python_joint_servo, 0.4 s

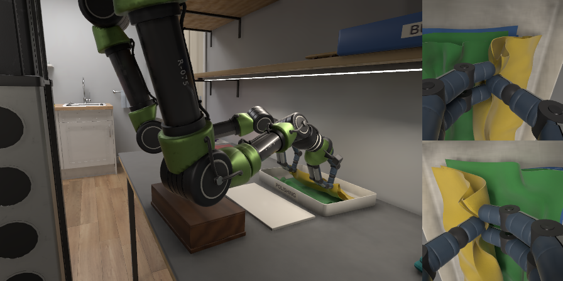R joints -18 9 95 -28 -46 -149, 650 -92 861, 39 -2 -92, -92 6 -39, 0, tips 0 -16 143, 12 -4 143, -12 -4 145. L joints -17 12 91 -18 -43 -160, 673 74 866, 39 -3 -92, 92 -6 39, 0, tips 0 3 144, 12 -6 146, -12 -8 145. Torso joints 617. Base. Camera -7 -608 1147, 44 87 -20, 89 -45 1
right.servo_j([-0.322, 0.159, 1.653, -0.484, -0.804, -2.605])
right.gripper.move(0.000)
right.move_thumb(0.000, -0.016, 0.143)
right.move_index(0.012, -0.004, 0.143)
right.move_middle(-0.012, -0.004, 0.145)
left.servo_j([-0.300, 0.217, 1.593, -0.307, -0.743, -2.801])
left.gripper.move(0.000)
left.move_thumb(0.000, 0.003, 0.144)
left.move_index(0.012, -0.006, 0.146)
left.move_middle(-0.012, -0.008, 0.145)
torso.move(0.617)
base.move(0.000, 0.000, 0.000)

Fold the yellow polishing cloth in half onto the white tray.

right.servo_j([-0.337, 0.111, 1.684, -0.486, -0.823, -2.591])
right.move_thumb(0.000, 0.001, 0.135)
right.move_index(0.012, -0.015, 0.137)
right.move_middle(-0.012, -0.018, 0.136)
left.servo_j([-0.309, 0.166, 1.629, -0.308, -0.761, -2.792])
left.move_thumb(0.000, -0.019, 0.131)
left.move_index(0.012, 0.013, 0.137)
left.move_middle(-0.012, 0.009, 0.137)
